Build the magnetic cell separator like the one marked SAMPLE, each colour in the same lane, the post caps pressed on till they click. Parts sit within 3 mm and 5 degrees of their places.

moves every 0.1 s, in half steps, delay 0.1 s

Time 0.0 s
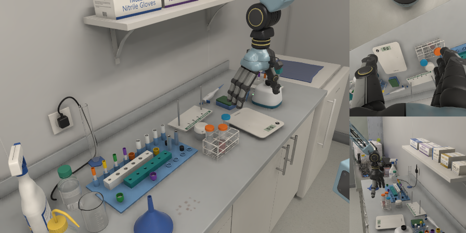C529 R571611491501600499408500461152t500408676i530590678m500590678r470590678e620458429

hold
B505500505
B518500518
B534501532
R493504504 B543502541
B542501540
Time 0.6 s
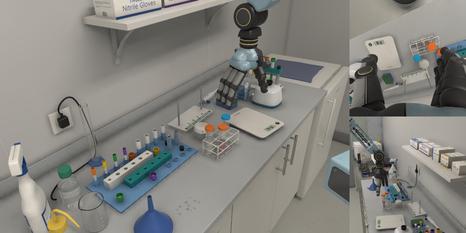C529 R553611495500600499412500453152t500408676i530590678m500590678r470590678e608458437

B532501529
B516500516
R506498498
hold
R502498499
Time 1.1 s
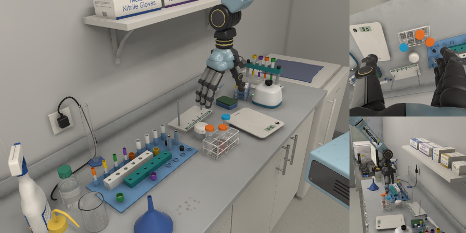C529 R542611497501600499414500448152t500408676i530590678m500590678r470590678e600458443

hold
hold
hold
hold
hold
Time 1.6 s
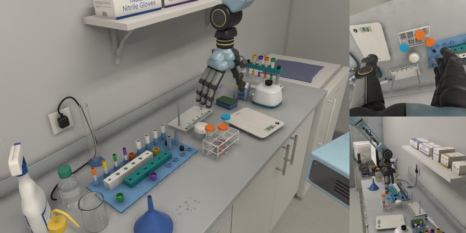C529 R542611497501600499414500448152t500408676i530590678m500590678r470590678e600458443

hold
hold
R500498500e504504495
Re505508492
Re506510491
Re507512488
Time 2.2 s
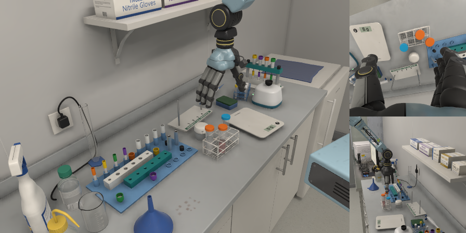C529 R542611497501600499414500448152t500408676i530590678m500590678r470590678e601459441

Re509516487
Re510518486
Re511518484
Re511522481
R500498500e511524481
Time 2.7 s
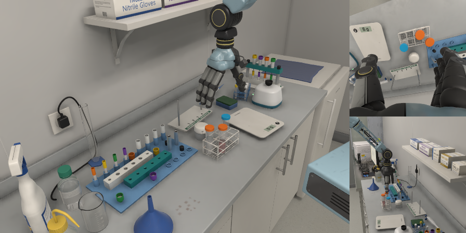C529 R542611497501600499414500448152t500408676i530590678m500590678r470590678e603465437

Re513526480
Re513528480
Re511530481
Re511528481
Re510528482
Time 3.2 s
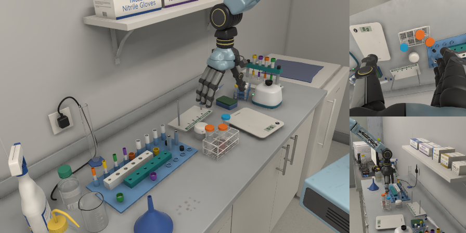C529 R542611497501600499414500448152t500408676i530590678m500590678r470590678e607472432

Re510530482
Re510532482
Re510532482
Re510532482
Re510532482
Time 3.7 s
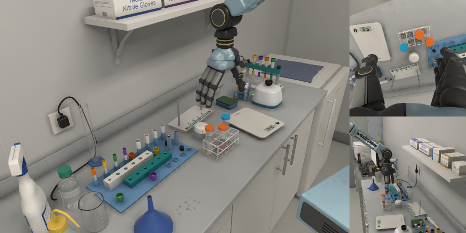C529 R542611497501600499414500448152t500408676i530590678m500590678r470590678e610480426

Re508532483
Re508532483
R503500501e509534485
Re509534485
R500502500e506530487
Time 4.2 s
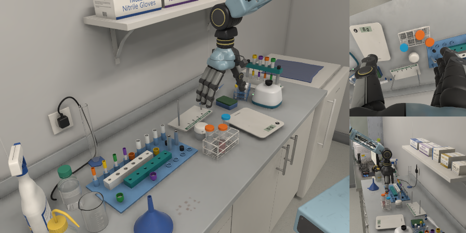C529 R542611497501600499414500448152t500408676i530590678m500590678r470590678e612489422

Re503524491
Re503518493
Re502514496
hold
R500502500e501508497
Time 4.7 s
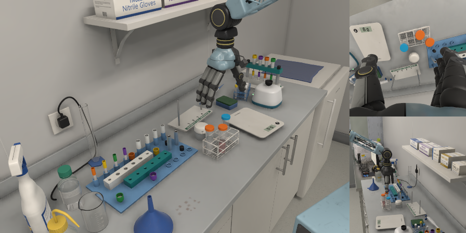C529 R542611497501600499414500448152t500408676i530590678m500590678r470590678e613494420

hold
hold
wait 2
Ri500501500r500501500
Ri500508497r500508497
Ri500517491r500517491
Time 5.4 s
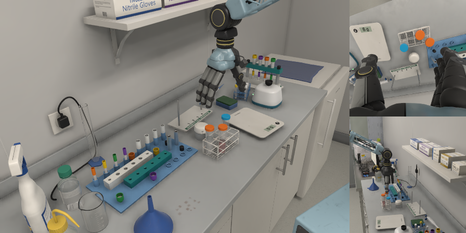C529 R542611497501600499414500448152t500408676i530593678m500590678r470593678e613495419

Ri500528483r500528483
Ri500523485r500523485
Ri500517488r500517488
Ri500508493r500508493
hold
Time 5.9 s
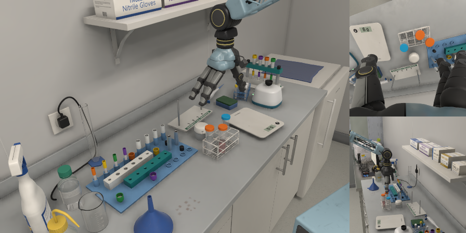C529 R542611497501600499414500448152t500407676i530623659m500590678r470623659e613495419

Ri500502498r500502498
R496502498500502500500t500503500m500498500
R481504489500508500500t500506500m500494500
R462510477500514500500t500509500m500491500
R442516466498520501500t500510500m500490500
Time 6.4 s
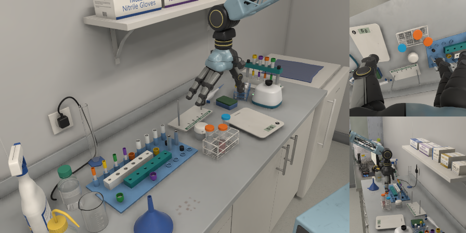C529 R538612495501600499411500454147t500413676i530624657m500584679r470624657e611495420

R425520458499526503500t500510499m500490499
R407524448499532503500t500509499m500490499
R394526440499536503500t500507500m500490500
R389528436499538503500t500506500m500490500
R389528436499540503500t500506500m500489500
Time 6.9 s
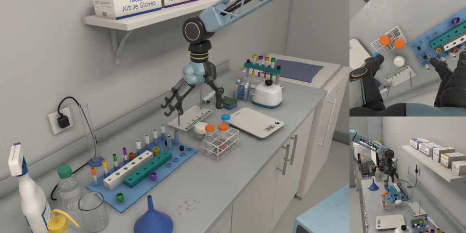C529 R512619480499600499401499483118t500426676i530624657m500568678r470624657e599499422

R389528436500540504500t500507500m500489500
R389530436500540504500t500508500m500489500
R389530436500538504500t500508500m500489500
R389530436500538504500t500509500m500489500
R389530436500538504500t500509499m500489500
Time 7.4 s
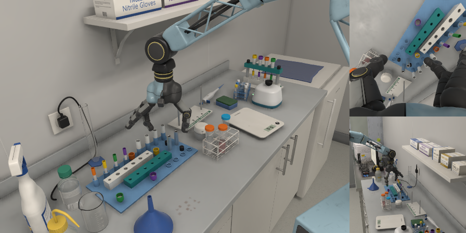C529 R482627463497600500402497521091t500436676i530624657m500551678r470624657e579506422

R391530435502538506500t500509499m500488500
R391530435502536506500t500509500m500488500
R392532436500534504500t500509500m500488500
R394534440500534504500t500510500m500495500
R401536443503532505500t500511500m500495500
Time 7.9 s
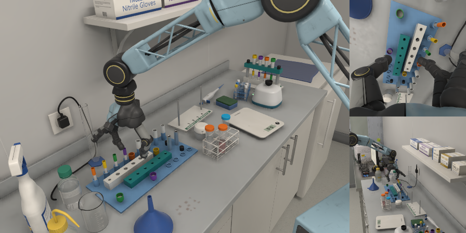C529 R452636445495600503416495553062t500449676i530624657m500534678r470624657e557518416

R419538452503524505500t500511500
R441542464502518503500t500512500
R469540485t500504500
R490534495499504503500t500507499i500497503m500486497r500497503
R500520500t500502500i500501500m500499500r500501500
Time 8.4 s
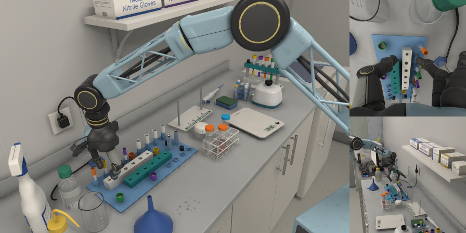C529 R438647437494600505424492565045t500461676i530624657m500529678r470624657e545528412

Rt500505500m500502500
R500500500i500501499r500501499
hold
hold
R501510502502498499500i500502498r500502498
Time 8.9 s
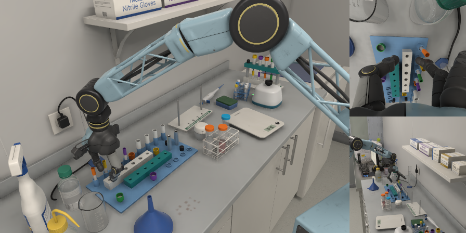C529 R438648437494600505425492565042t500466676i530623659m500531678r470623659e545528412

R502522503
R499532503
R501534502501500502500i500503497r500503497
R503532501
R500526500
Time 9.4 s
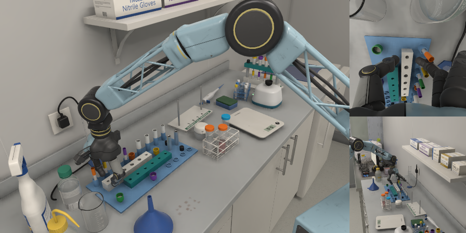C529 R438655438494600506424491564042t500466676i530622659m500531678r470622659e542531412

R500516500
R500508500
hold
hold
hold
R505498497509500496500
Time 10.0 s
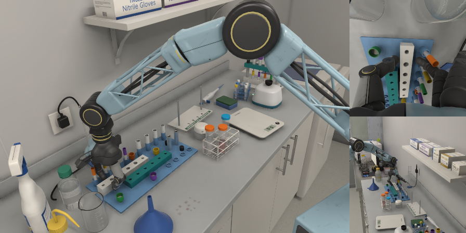C529 R438658438494600506424491564042t500466676i530622659m500531678r470622659e541532412

R508500497518502491500
R507500493521502489500
R509502496520502490500
R508500497515500493500
hold
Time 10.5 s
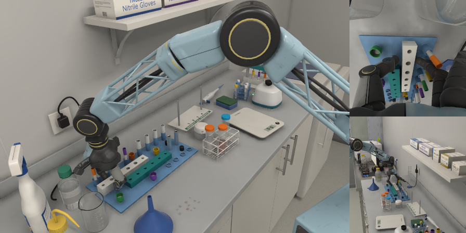C529 R440658437501598521424487564042t500466676i530622659m500531678r470622659e538533402

R502500499503500498500
hold
R500500500
hold
Rt500501500i500502498m500499500r500502498
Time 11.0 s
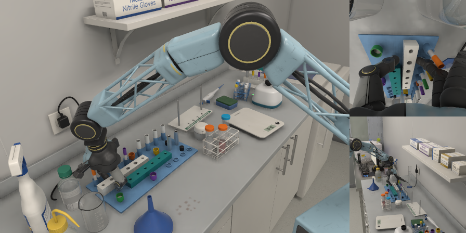C529 R441658437502597523424487563042t500466676i530622659m500531678r470622659e537533401

Rt500505500m500496500
R500498500
Rt500504500i500503497m500500501r500503497
Rt500504500m500502500
Rt500504500
Rt500504500m500501500
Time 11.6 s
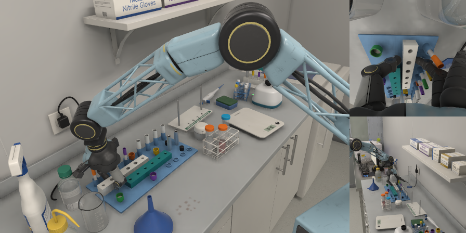C529 R440658437502597523424487563035t500472676i530621660m500530678r470621660e537533401

Rt500504500
Rt500504500
R505498497497498502500t500504500
R508498495496496505500t500501499m500496499
R508498495496496505500t500507497i500501499m500485496r500501499
